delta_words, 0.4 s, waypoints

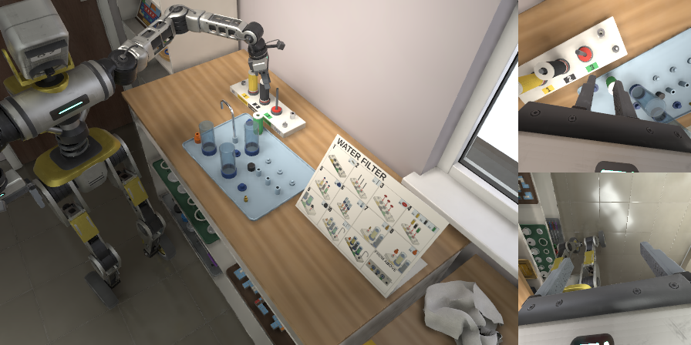R -608 813 582, 0 100 0, -67 0 -74, 110. L 33 890 1265, 26 97 -2, -5 -1 -100, 29. Base. Camera 1111, 0 74 67, 100 0 0

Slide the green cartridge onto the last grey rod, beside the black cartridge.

R right 0 L left 12 down 30 near 14 ccw 6 open 17 B500500500
